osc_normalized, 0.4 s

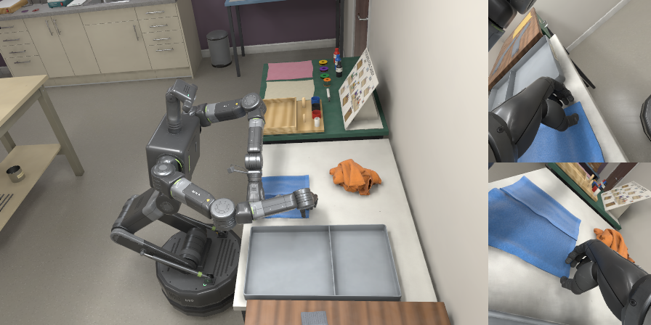R 626 -174 30, 0 7 -100, 3 100 7, 29, tips 15 25 124, 21 69 125, 4 68 125, -13 69 122, -28 71 109. L 409 -181 31, -1 4 -100, -8 100 4, 28, tips 15 -26 124, 21 -68 125, 4 -68 125, -13 -69 121, -28 -71 109. Base. Camera 750 -1432 1305, -21 76 -61, 98 17 -13

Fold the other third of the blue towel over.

[0.003, 0.003, -0.047, 0.016, 0.000, 0.001, 0.40, 0.000, 0.000, 0.000, 0.000, 0.000, 0.000, 0.000, 0.000, 0.000, 0.000, 0.000, 0.000, 0.000, 0.000, 0.000, -0.001, -0.002, -0.041, 0.000, 0.000, 0.000, 0.41, 0.000, 0.000, 0.000, 0.000, 0.000, 0.000, 0.000, 0.000, 0.000, 0.000, 0.000, 0.000, 0.000, 0.000, 0.000, 0.000, 0.000, 0.000]
